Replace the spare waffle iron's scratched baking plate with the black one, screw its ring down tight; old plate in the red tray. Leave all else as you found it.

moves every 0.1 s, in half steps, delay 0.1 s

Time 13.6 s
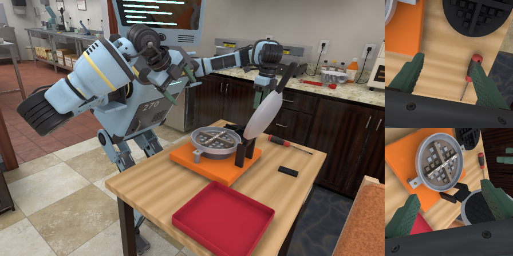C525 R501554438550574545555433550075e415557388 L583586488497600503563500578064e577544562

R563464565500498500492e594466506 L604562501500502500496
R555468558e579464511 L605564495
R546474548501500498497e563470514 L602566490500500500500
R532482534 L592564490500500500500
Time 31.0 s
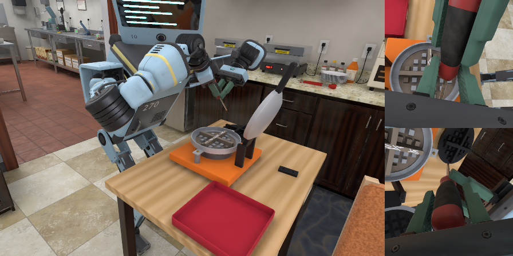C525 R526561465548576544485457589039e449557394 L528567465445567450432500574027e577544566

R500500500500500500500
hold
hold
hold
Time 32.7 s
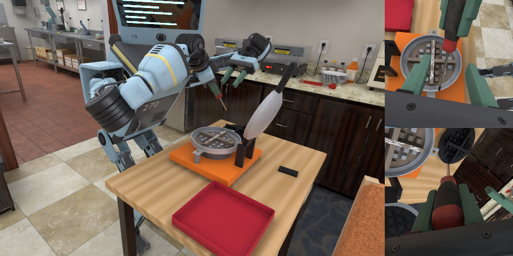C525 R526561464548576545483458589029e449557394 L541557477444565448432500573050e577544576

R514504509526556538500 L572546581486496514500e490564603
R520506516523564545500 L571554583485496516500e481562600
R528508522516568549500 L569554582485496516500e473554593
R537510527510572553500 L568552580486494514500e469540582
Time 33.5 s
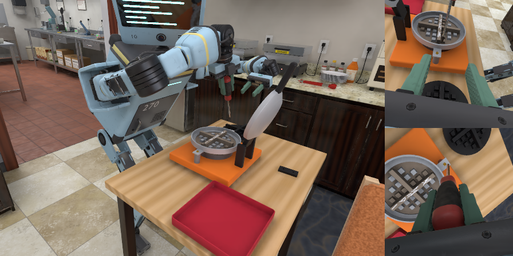C525 R541566475517597515591478535029e475535417 L569577512438540433427501568050e567565616

R539510528486584535500e558460599 L514510514499500502500
R530512522488582525500 L505504504
R520514514492580516500
R509520505497578507500 L498500499500500500500
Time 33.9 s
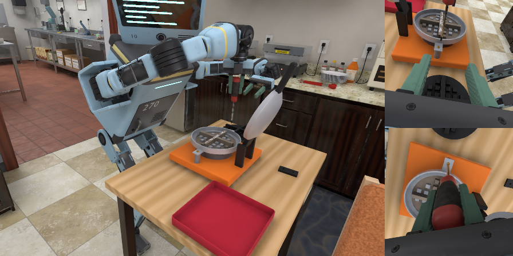C525 R548568480500600500597500474029e485529435 L571579514438539432427500568050e566565616

R502518501499560502500
R498508499500528500500
hold
hold
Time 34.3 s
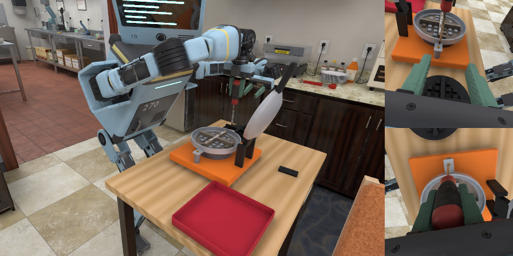C525 R548571480500600500586500449029e485529436 L571579514438539432427500568050e566565616

hold
R501506498497500501500
R501512498495500502500
R499514497
R497514497
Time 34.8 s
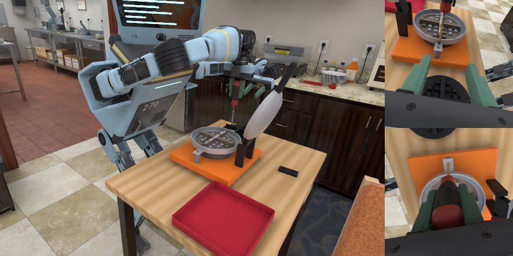C525 R548572480499600498586500449029e486529436 L571579514438539432427500568050e566565616

R498514495
R501512498e500498500
R502512501
R499512502500492500500
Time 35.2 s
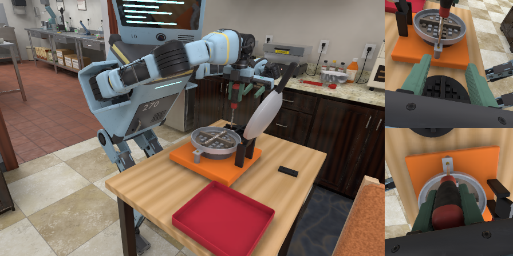C525 R547575479498600498586500449029e486530435 L571579513438539432427500568050e566565616

R502512501500452500500
R503512499500408500500
R503512499500386500500e504522489
R502512501500382500500e505520491
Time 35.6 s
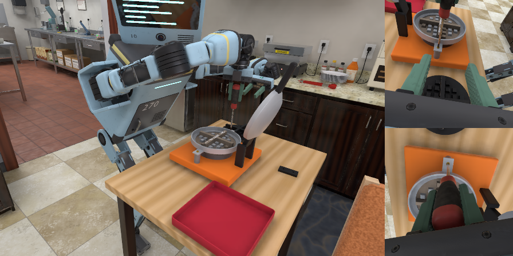C525 R547575480499600497598500482029e487532435 L571579514438539432427500568050e566565616

R502512501500382500500e505520491
R502512501500382500500e505522491
R502512501500382500500e505522491
R502512501500382500500e505524491
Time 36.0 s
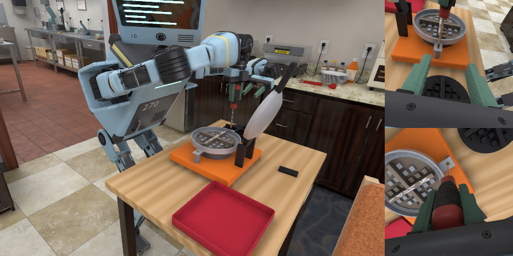C525 R547575480502600498577500564029e487535433 L571579514438539432427500568050e566565616

R500512500500384500500e505522491
R500510500498384499500e505520493
R500510500498382499500e505524493
R501510498497382501500e504522495
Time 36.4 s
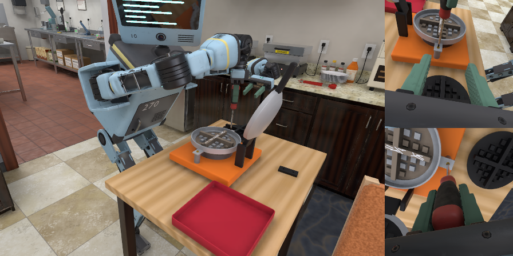C525 R547576480503600500489500599029e488540431 L571579514438539432427500568050e566565616

R501510498497382501500e505520498
R501510498498382499500e505518498
R501510498498384499500e506518500
R501510498498384499500e504516500
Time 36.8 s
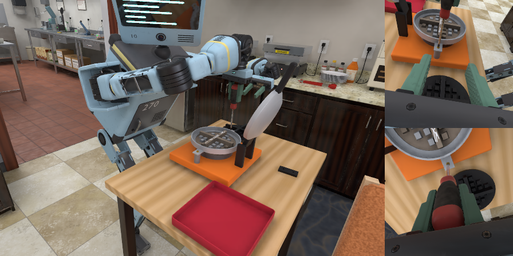C525 R547576481502600503416500554029e489543431 L571579514438539432427500568050e566565616

R501510498498382499500e504518500
R501510496498382499500e506514502
R501510496498384499500e504512501
R501510498498384499500e507512505
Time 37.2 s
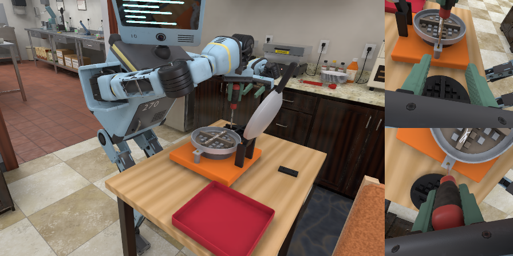C525 R547575480499600503405500470029e490545432 L571579514438539432427500568050e566565616

R501510498498382499500e507514505
R501508496500382500500e507512505
R501504496500384500500e505510504
R501500496498392499500
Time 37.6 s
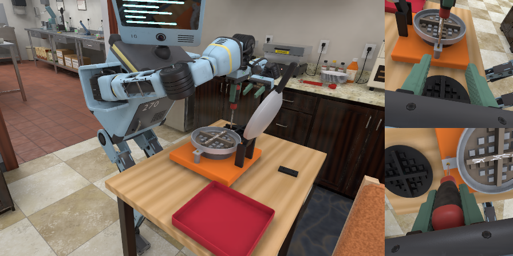C525 R547575480498600502452500412029e491546433 L571579514438539432427500568050e566565616

R501496498498432499500e502494505
R501494498500482500500e497484501
R500494500500542500500
R499496502500590500500e493488495
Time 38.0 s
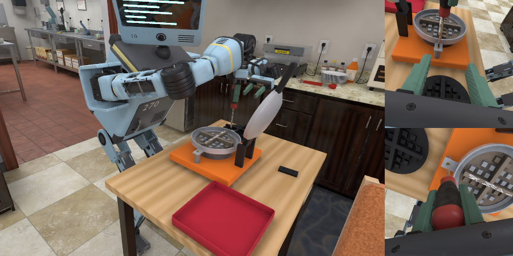C525 R547575480497600500500501400029e491546434 L571579514438539432427500568050e566565616

R499498502500610500500
R500500500500612500500
R500500500500612500500e492492493
R501500503500612500500
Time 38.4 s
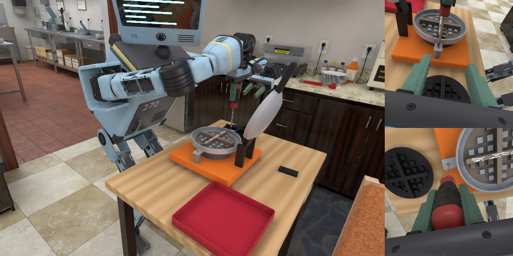C525 R547575480498600502432500427029e490544433 L571579514438539432427500568050e566565616

R501498503502612501500e491486495
R501498503502612501500
R500500500500614500500
R500500500500614500500e494486498
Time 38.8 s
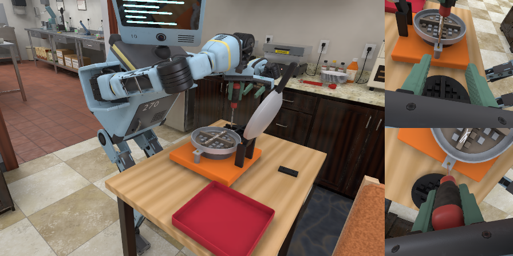C525 R547575480500600503401500513029e489541432 L571579514438539432427500568050e566565616

R502498501500614500500 L500500500
R502498501502616501500e495482502
R502500501502618501500
R501500498500618500500e494480504
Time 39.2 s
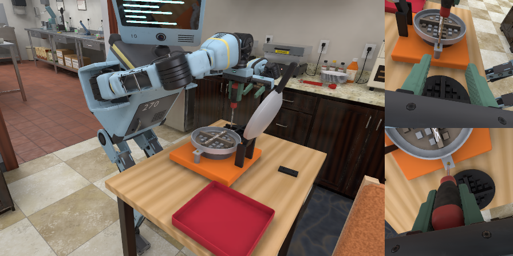C525 R547575481502600501437500578029e488538432 L571579514438539432427500568050e566565616

R501500498500618500500
R501498498500618500500e493478506
R500500500503618499500
R500500500503618499500
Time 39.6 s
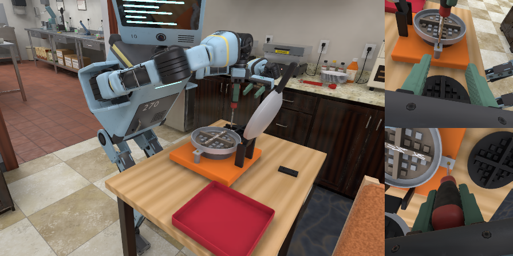C525 R548574480502600499532501595029e486533433 L571579514438539432427500568050e566565616

R501500498500618500500e494478510
R500498500500618500500
R498500499502618501500
R499502497502618501500e494478510
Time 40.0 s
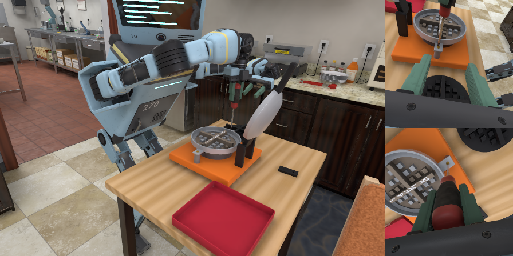C525 R548575480501600497594500534029e485529435 L571579514438539432427500568050e566565616

R501502498500592500500
R500500500500544500500
R499500502
hold
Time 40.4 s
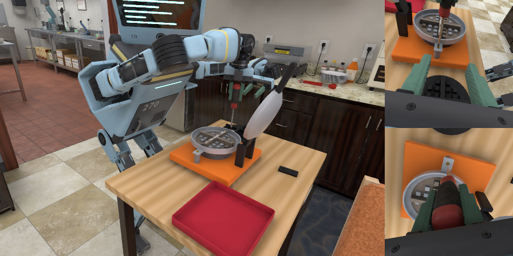C525 R548575480499600497598500482029e485526436 L571579514438539432427500568050e566565616

R500500500500500500500
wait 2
R498506499
R499510497500492500500
R499508497500450500500
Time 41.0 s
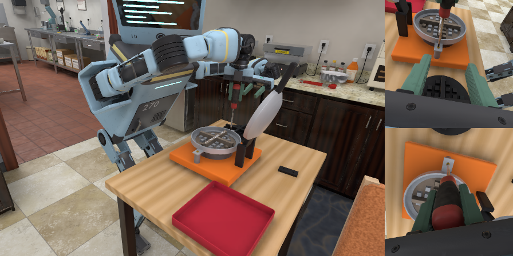C525 R547576480499600498598500482029e484527436 L571579514438539432427500568050e566565616

R501508498498406499500
R501508498498386499500e506520490
R501508498497382501500e504518491
R500508500497380501500e507522492
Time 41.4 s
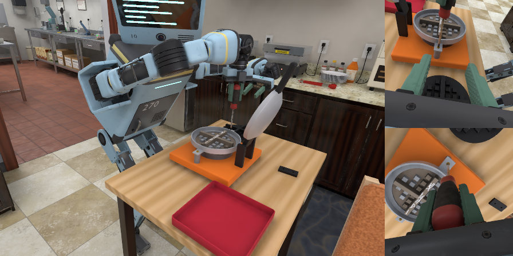C525 R547576480501600498592500539029e485530434 L571579514438539432427500568050e566565616

R500508500497380501500e506526490
R499508497499380502500e504524489
R499508497499380502500e504522491
R499508497497380501500e504524491
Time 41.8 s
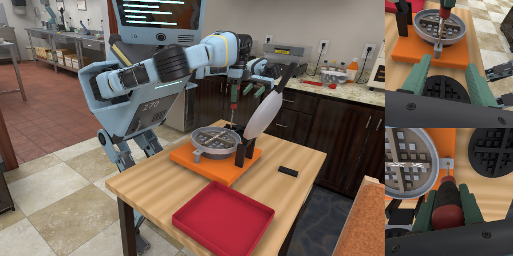C525 R547575480503600500517499599029e486535431 L571579514438539432427500568050e566565616

R499508497497380501500e507524494
R499508497497380501500e506522496
R499508497496380500500e505520498
R499508497496382500500e506518500
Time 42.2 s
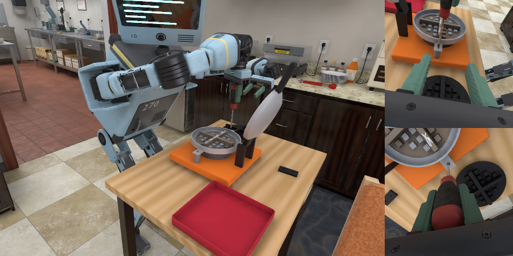C525 R547575480503600503433500575029e487539431 L571579514438539432427500568050e566565616

R500508496497386501500e506518500
R500508496497386501500e509518504
R499508497497386501500e506516502
R499508497497386501500e507514505
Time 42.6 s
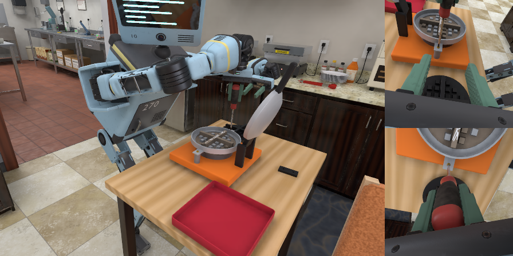C525 R547575480501600503400501498029e489542431 L571579514438539432427500568050e566565616

R499508497497386501500e507514505
R499508497497386501500e507516505
R499508497497386501500e508510507
R500506496497386501500e508510507
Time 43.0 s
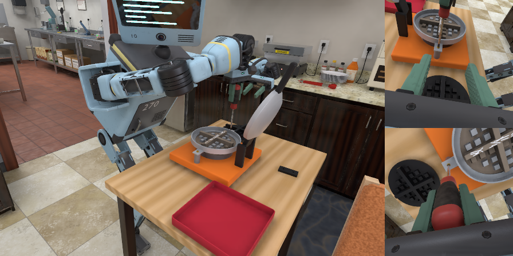C525 R547575480499600503428501431029e490544432 L571579514438539432427500568050e566565616

R500502496497386501500
R500498496497412503500e506498511
R499494497497456503500
R499492497497514501500e497482503
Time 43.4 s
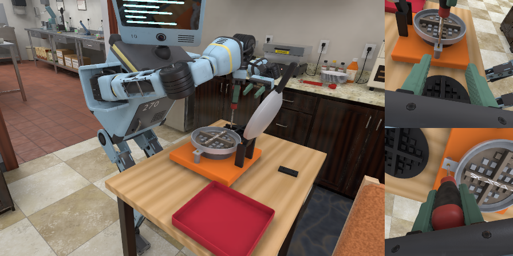C525 R547575479497600501501501400029e491545433 L571579514438539432427500568050e566565616

R498494499498570499500e494484498
R500498500500602500500
R499500502502610501500e495488496
R499500502502612501500
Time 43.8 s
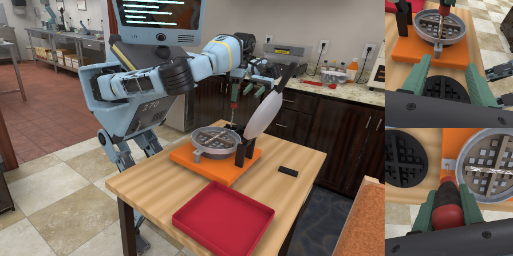C525 R547574479498600502449500414029e489542432 L571579513438539432427500568050e566565616

R499500502500612500500
R500500500500612500500e493488495
R500498500500614500500
R500498500502614501500e491480496
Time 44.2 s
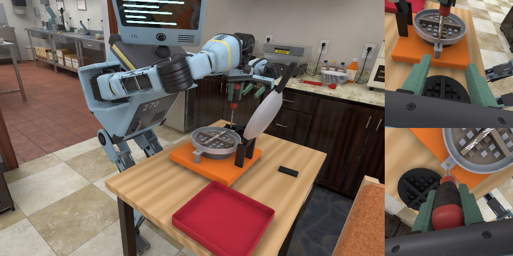C525 R547574479500600502402500482029e488539431 L571579514438539432427500568050e566565616

R501500503502614501500
R502498501500618500500
R501500503500618500500e492478503
R500500500500618500500
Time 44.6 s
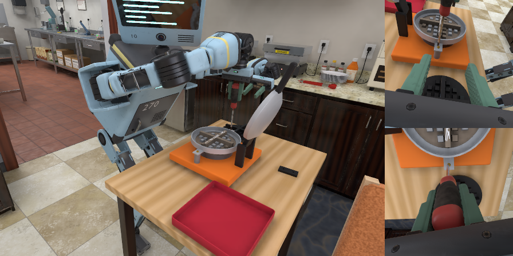C525 R547574480502600502423500564029e486535432 L571579514438539432427500568050e566565616

R500498500502618501500
R500498500502618501500e493480506
R502500501500618500500
R502500501500618500500e494476510
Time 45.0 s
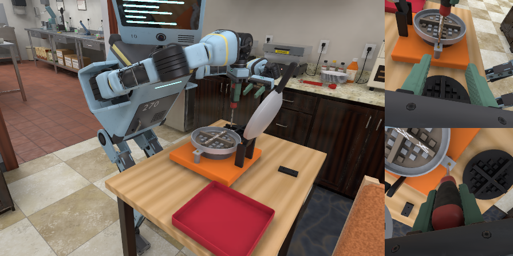C525 R547574480502600500501500600029e485531433 L571579513438539432427500568050e566565616

R500500500503618499500
R501498498501618498500e492476510
R501500498500618500500
R500498500502620501500e494474517
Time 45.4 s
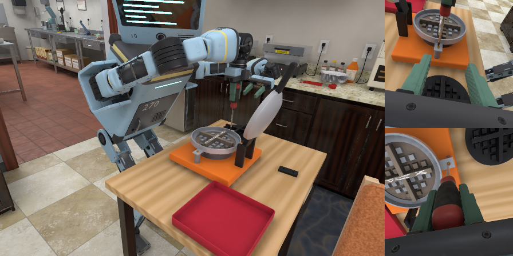C525 R547574479502600498579500562029e484526435 L571579513438539432427500568050e566565616

R500502500502620501500
R500504500500606500500
R498506499500562500500
R498508499500510500500
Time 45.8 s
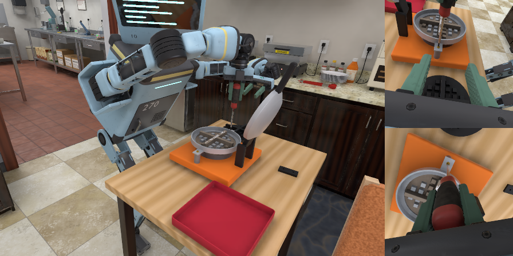C525 R547575480499600497599500486029e483523438 L571579514438539432427500568050e566565616

R499508497500450500500e502506494
R501504498497404501500
R500504500497384501500
R500504500497380501500e508526486
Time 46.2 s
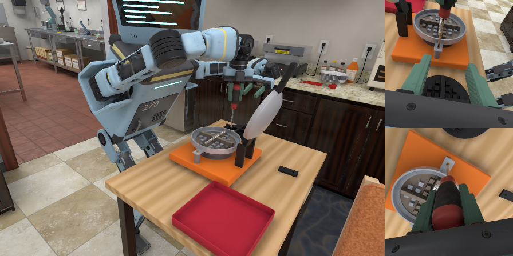C525 R547575480501600498595500530029e484526436 L571579514438539432427500568050e566565616

R498504499499378502500
R498504499497380501500e505524487
R498504499497386501500
R499504497497392501500e504512495
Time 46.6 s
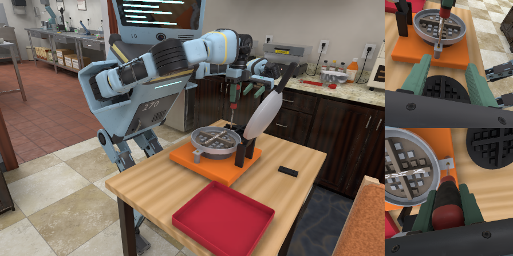C525 R547575480503600499547500588029e484529433 L571579514438539432427500568050e566565616

R499504497497390501500
R499504497497384501500e506516496
R499504497497380501500
R499504497497380501500e506520496
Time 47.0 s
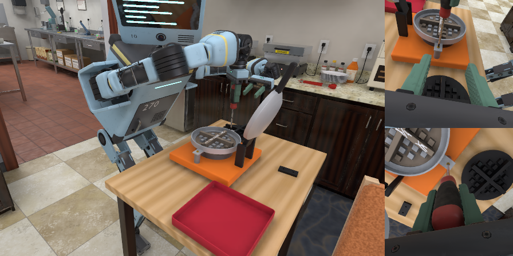C525 R547575480503600501466500594029e485533432 L571579514438539432427500568050e566565616

R499504497498380499500
R499504497498380499500
R500504496498382499500e510518502
R499504497497384501500
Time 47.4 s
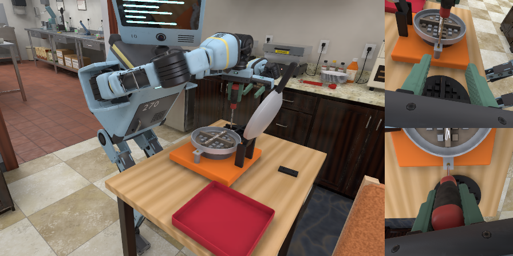C525 R547575480501600503406500533029e487538431 L571579514438539432427500568050e566565616

R499504497498384499500
R499504497498384499500e509510505
R499504497497386501500
R501504498497386501500
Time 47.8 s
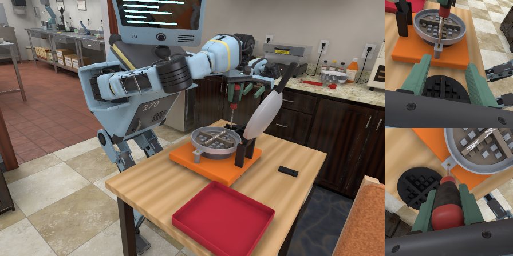C525 R547575480499600503414501450029e488540431 L571579514438539432427500568050e566565616

R499504497497384501500e508512507
R500500496497384501500
R499498497497406501500e505500508
R499494497497452501500
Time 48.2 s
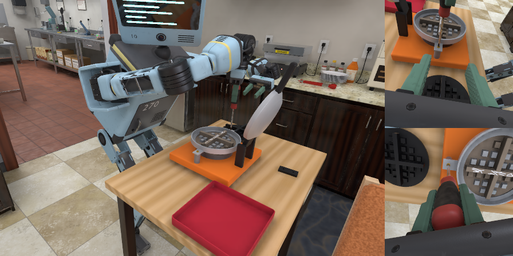C525 R547575480498600502482501402029e490543432 L571579514438539432427500568050e566565616

R498492499497510501500e490464505
R500494500497568501500e481446504
R500496500500604500500
R500498500503616499500e488480493
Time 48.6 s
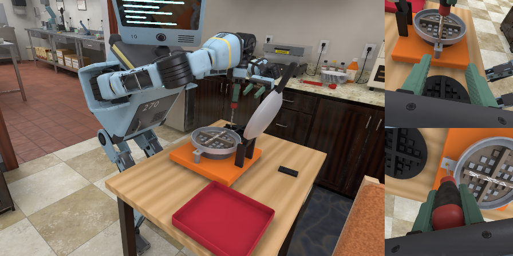C525 R547574479497600500469500405029e487535433 L571578514438539432427500568050e566565616

R500500500502618501500
R499498502500618500500e487476499
R499500502500596500500
R499500502500550500500
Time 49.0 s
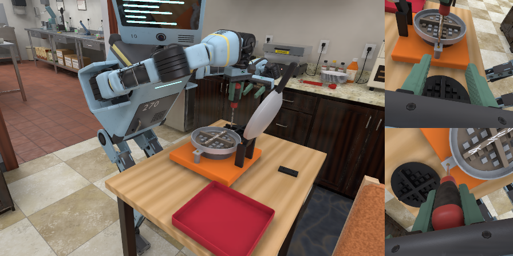C525 R547574479500600502407500463029e485531433 L571579513438539432427500568050e566565616

R500500500
hold
hold
R499500502500550500500e495488502
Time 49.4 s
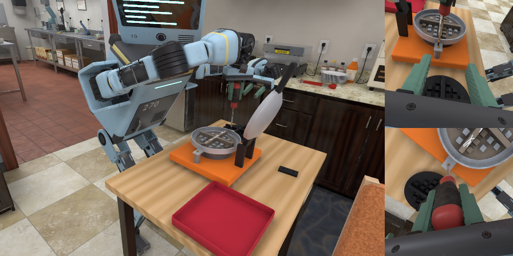C525 R547574479500600502403500475029e485531433 L571579514438539432427500568050e566565616

R499500502502600501500
R500498500502616501500e488474504
R500498500500616500500
R500498500500618500500e488470510
